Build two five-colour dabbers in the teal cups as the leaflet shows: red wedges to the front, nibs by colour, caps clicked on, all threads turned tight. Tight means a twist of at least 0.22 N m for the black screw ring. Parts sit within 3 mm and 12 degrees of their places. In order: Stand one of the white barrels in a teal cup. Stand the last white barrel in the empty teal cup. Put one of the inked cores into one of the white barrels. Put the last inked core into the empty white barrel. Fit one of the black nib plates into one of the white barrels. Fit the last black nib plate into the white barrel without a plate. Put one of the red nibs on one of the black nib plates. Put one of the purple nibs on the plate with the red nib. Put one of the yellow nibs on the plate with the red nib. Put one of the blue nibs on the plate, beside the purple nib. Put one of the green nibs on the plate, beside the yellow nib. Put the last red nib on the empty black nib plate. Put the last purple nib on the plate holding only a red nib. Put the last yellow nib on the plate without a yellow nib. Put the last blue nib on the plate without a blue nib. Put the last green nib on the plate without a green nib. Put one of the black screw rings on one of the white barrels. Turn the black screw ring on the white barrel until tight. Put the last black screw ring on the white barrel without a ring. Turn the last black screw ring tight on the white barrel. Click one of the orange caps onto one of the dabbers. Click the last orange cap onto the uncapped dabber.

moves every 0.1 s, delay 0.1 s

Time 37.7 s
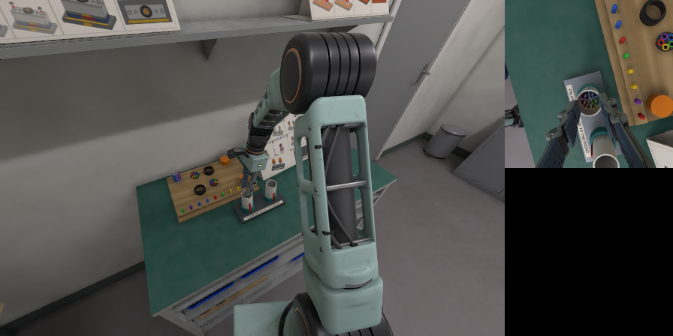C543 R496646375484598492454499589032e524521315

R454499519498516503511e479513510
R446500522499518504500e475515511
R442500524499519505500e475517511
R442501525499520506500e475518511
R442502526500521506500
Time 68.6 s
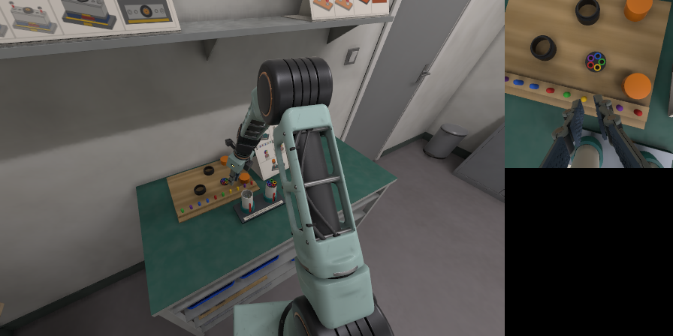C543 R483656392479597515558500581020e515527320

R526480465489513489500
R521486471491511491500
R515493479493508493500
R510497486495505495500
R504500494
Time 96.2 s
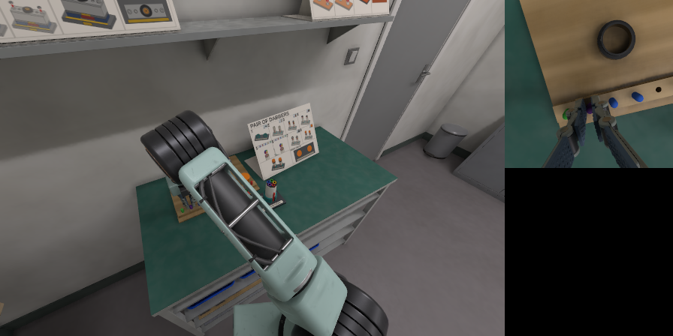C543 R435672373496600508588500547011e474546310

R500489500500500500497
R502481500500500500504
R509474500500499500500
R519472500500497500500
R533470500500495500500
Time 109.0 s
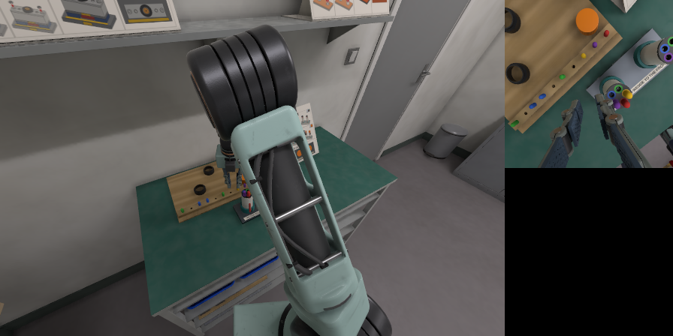C543 R481644376499600509600501503024e499519301

R443527501500481500500
R446528501501481500500
R449528501501482500500
R457525500501485500500e478525509
R465522501500488501500e482522507
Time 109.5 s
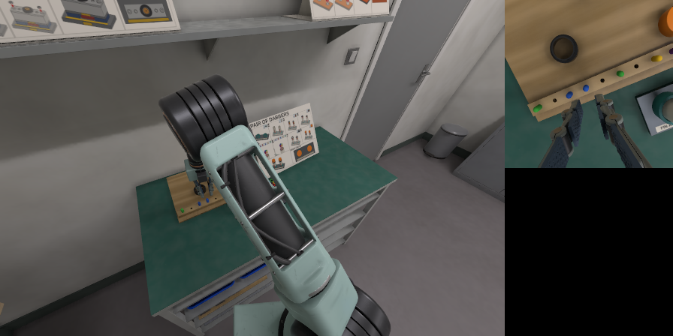C543 R452658377497600508593500537024e486533309

R476517501500492501500e489517506
R486512500501495501500
R494506500
hold
hold
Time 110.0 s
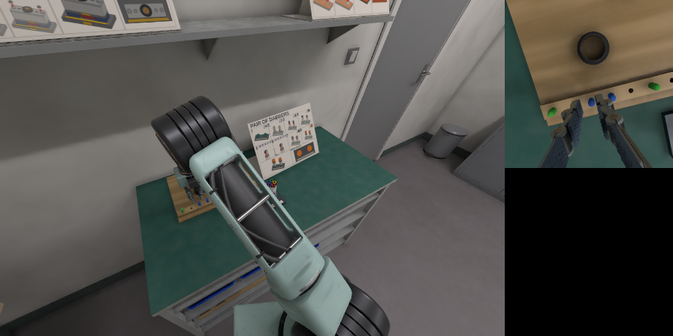C543 R443665377496600508588500547024e480541311

hold
hold
R501508501
R502516501
R502518501499500500500
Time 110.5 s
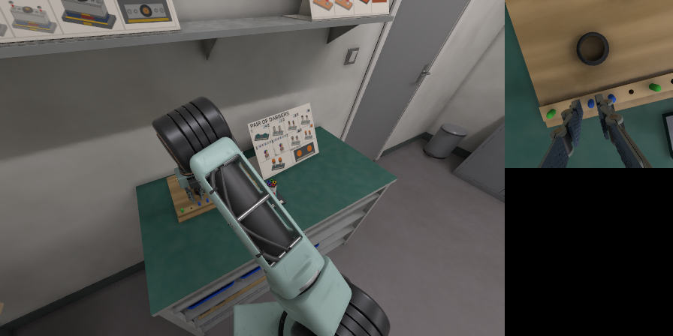C543 R443667378496600508588500547024e480541312

R500515500
R499508500
hold
hold
R501500500500500500484
hold
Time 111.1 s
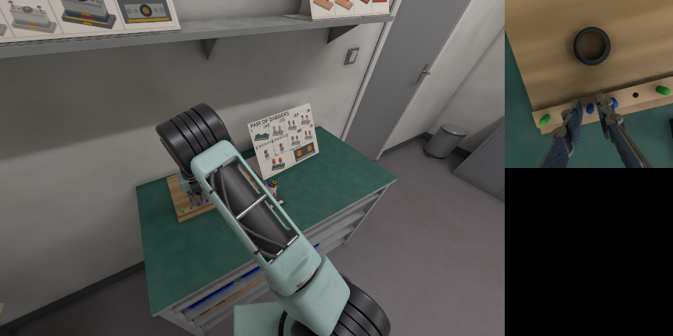C543 R443672378496600507588500547024e479545314

R500500500
hold
hold
hold
R500499500500500500497
R500491500500500500497
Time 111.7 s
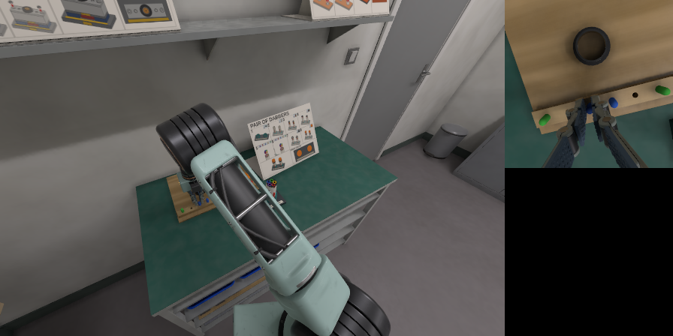C543 R443672378496600507588500547011e479545314

R501484500500500500504
R505481500
R510482500
R520479500500501499500
R531475500
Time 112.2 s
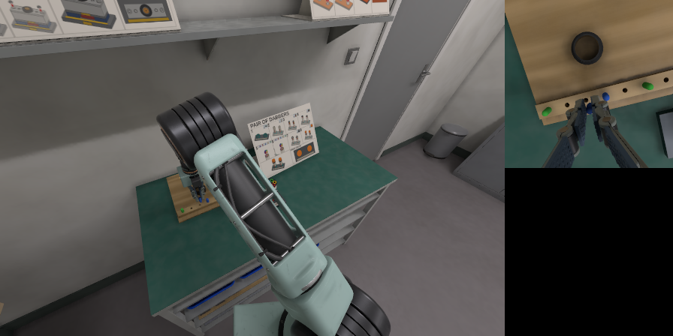C543 R447664378496600508588500547011e482540312

R541471500500502500500
R548469500
R551469500499502499500
R551470500499503499500
R550474500499503499500
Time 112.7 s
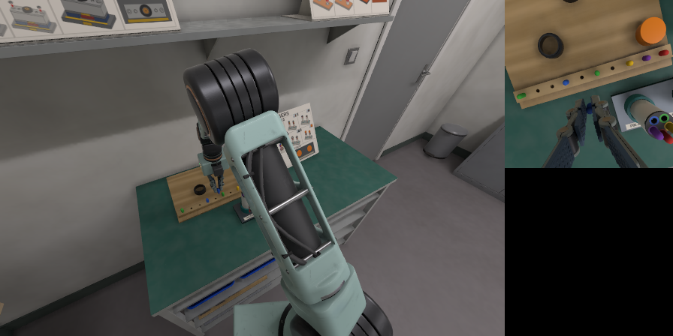C543 R470648377496600508590500544011e495525307

R548478500500502499500e521484490
R542486501500502499500
R535493500
R523503500
R512508501
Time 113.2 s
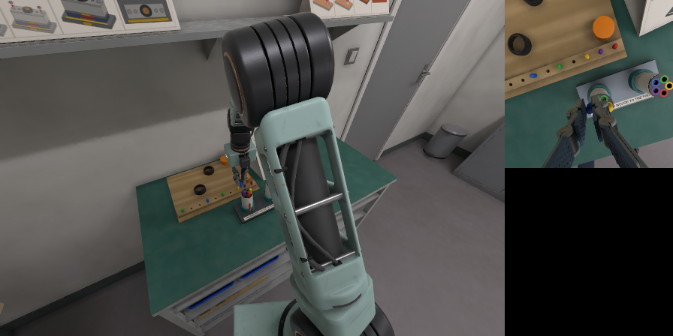C543 R493640377497600508592500540011e507517302

R504507501500501499500
hold
hold
hold
hold
R500502500499500501500
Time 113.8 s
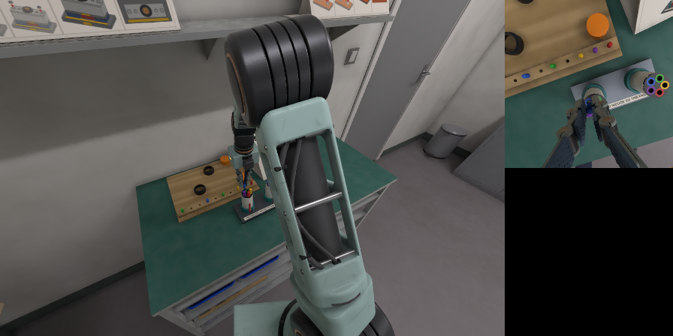C543 R495642377497600508592499540011e508517303

R500505500499500502500
R499506500499500502500
R499506499
R500506500500500501500
R500506500
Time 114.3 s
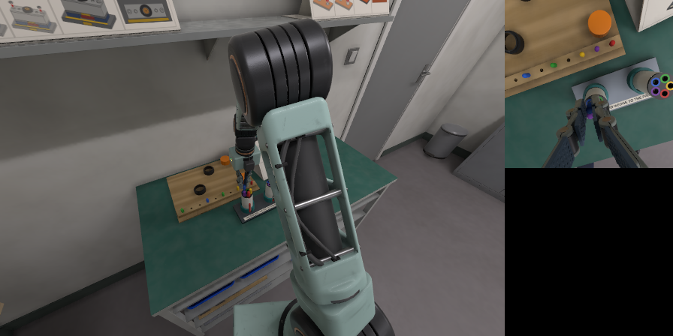C543 R494644377495600507592502540011e508518305

R500505500
R500505500
R500506500
R500506500
R500506500
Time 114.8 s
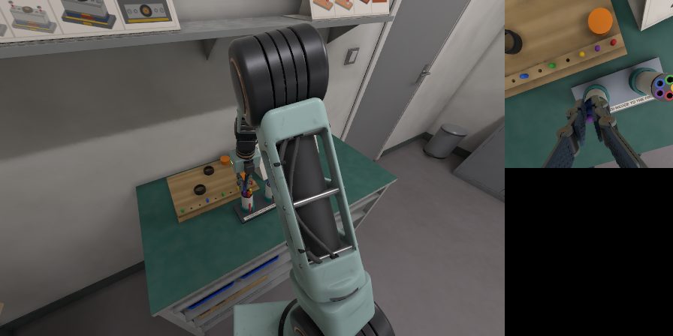C543 R494647377495600507592502540011e508519307

R500506499
R500504500
R500500500
hold
hold
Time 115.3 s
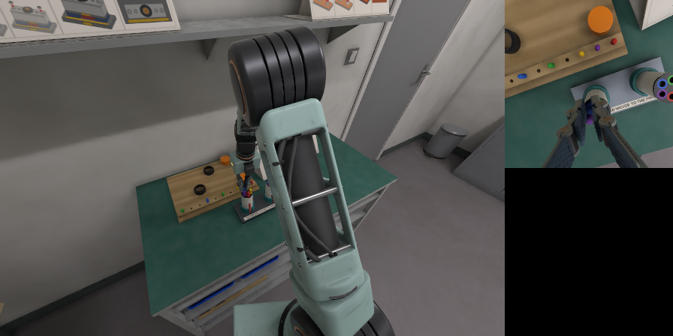C543 R494649377495600507592502540011e508520308

hold
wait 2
R500500500500500500510
R500500500500500500506
hold
hold
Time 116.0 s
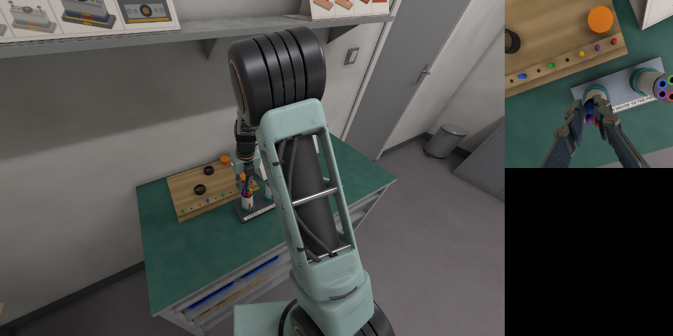C543 R494649377495600507592502540017e508520308

R500499500
R500492500
R500483500
R497481499500499500500
R492485498
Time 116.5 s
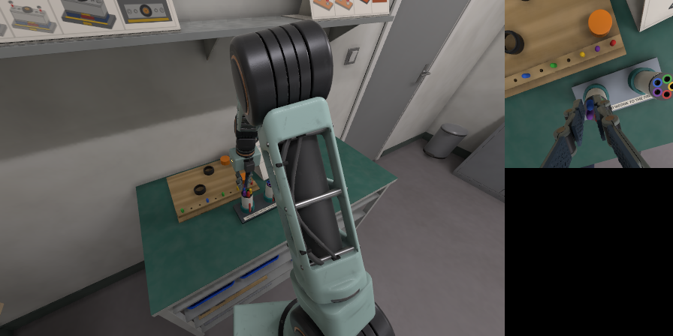C543 R494644377495600507592502540017e509518306

R480493497499497499500
R468501496499494499507
R455509494498492499500
R447515493498492499500
R442518493499491498500
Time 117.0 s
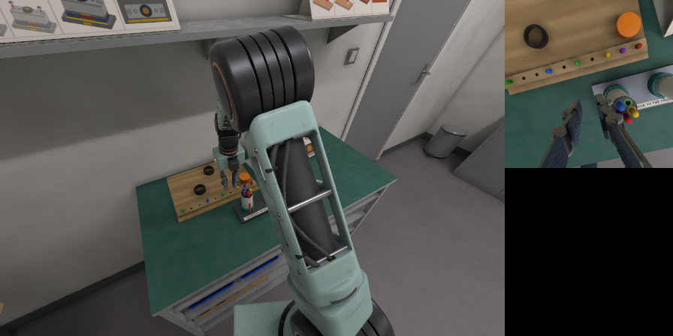C543 R478644375495600504588502548024e504519305

R442519492499490498500
R442520492499490499500
R443521492499491499500
R445522492499491499500e468529504
R448522493499491500500e469530503
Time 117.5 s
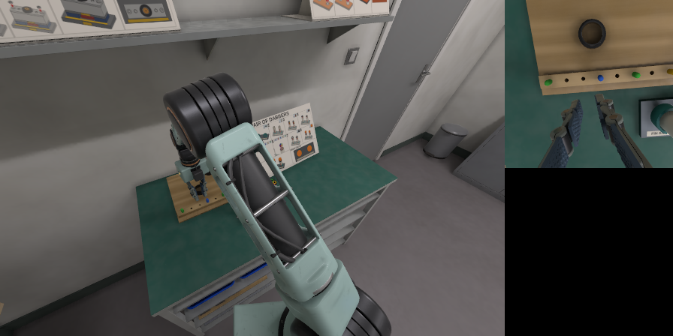C543 R447655371499600501578500563024e487532309

R454520494500493500500e474529503
R463518495500494500500
R474514497500495500500
R483511498
R491506499
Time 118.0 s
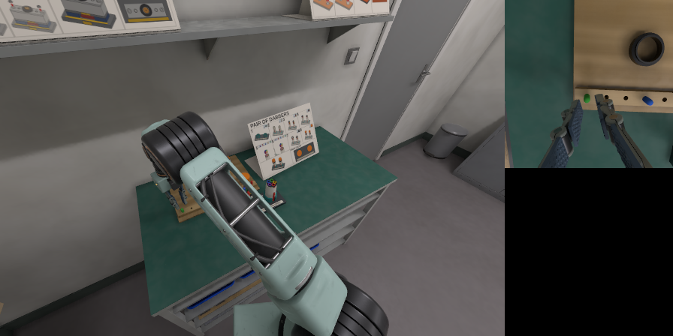C543 R427664369501600500570500572024e474547311

hold
R500500500
R501500500500499500500
hold
R500500500500500500500
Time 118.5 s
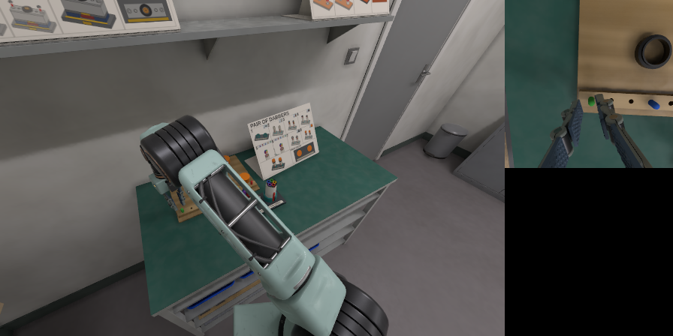C543 R425665369500600500569500572024e473549311

R500501500
R500507502
R500514503
R500517502500501501500
R500515501
R501509500500500500500
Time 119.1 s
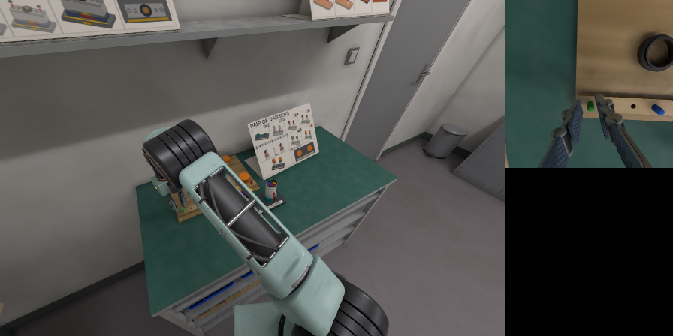C543 R425670369500600500570500572024e473551312

hold
hold
hold
R500500500500500500484
hold
hold
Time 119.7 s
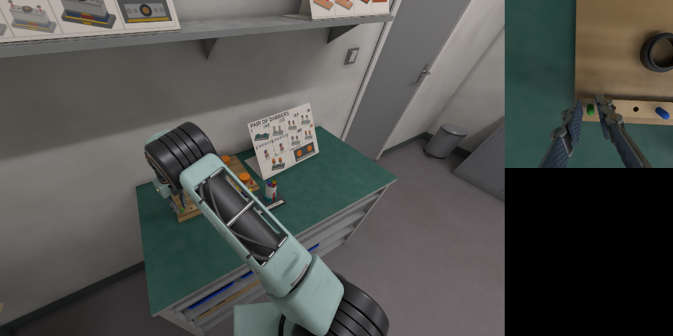C543 R425672369500600500570500572024e472553313

hold
hold
hold
R500496501500500500497
R500488501500500500497
R501483503500501500497
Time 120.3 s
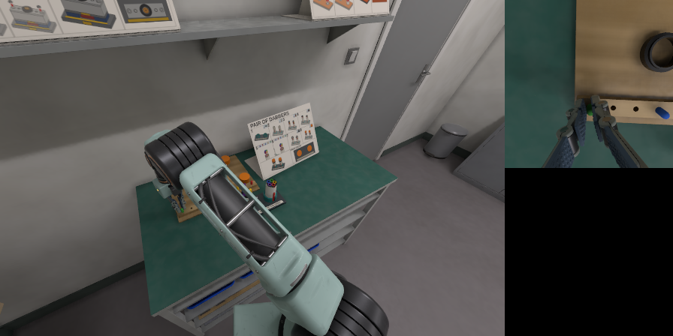C543 R425672369500600500570500572011e472553313

R503484508500502500504
R506486518500503500500
R511486530500505500500
R516483540500508500500
R521481547500510500500
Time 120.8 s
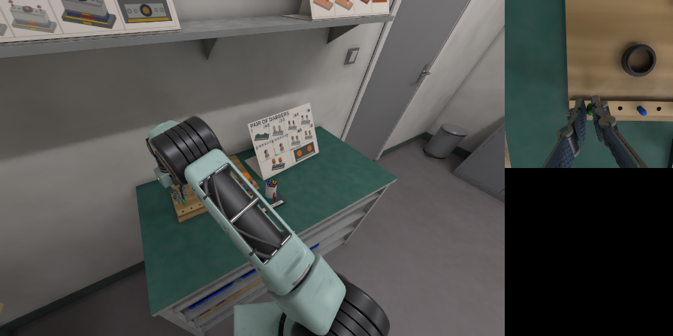C543 R428663377500600500573500568011e475551315

R525479550500512500500
R530477551500513500500
R534476546500514501500
R539476539500516501500
R545474531501519500500
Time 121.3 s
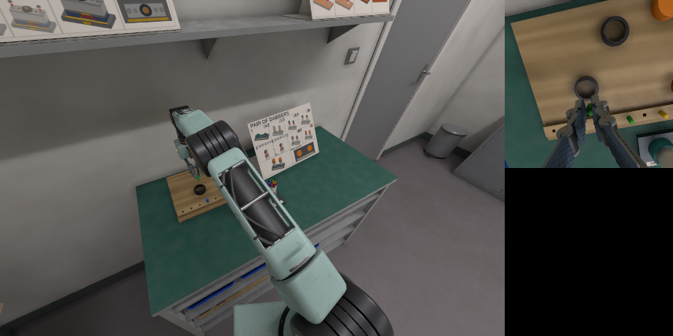C543 R443652402500600499587500550011e484560328

R550474518501520499500
R554474503500520499500
R554477487500519500500e517450481
R552483475500518500500e514448473
R548487465499516499500
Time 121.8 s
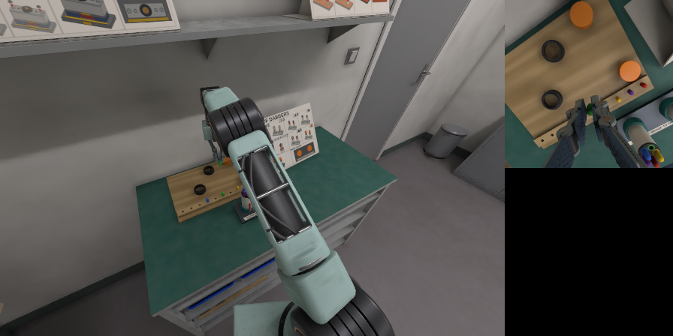C543 R470639409499600501599501516011e495545327

R545493460499514499500
R542498457499513499500
R535504458499510499500
R527511464499508499500
R519515475499505499500
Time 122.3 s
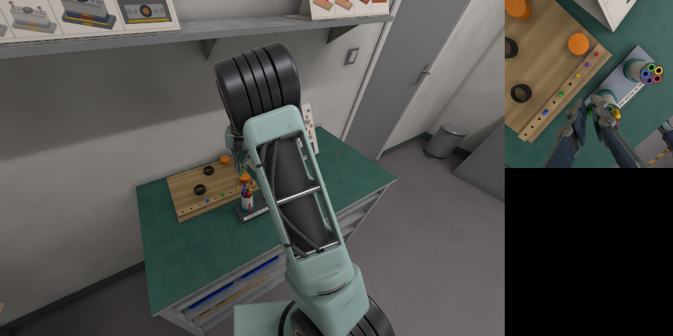C543 R493636388499600501599501490011e504523310

R510516486499503499500
R505513494
R501507498
hold
hold
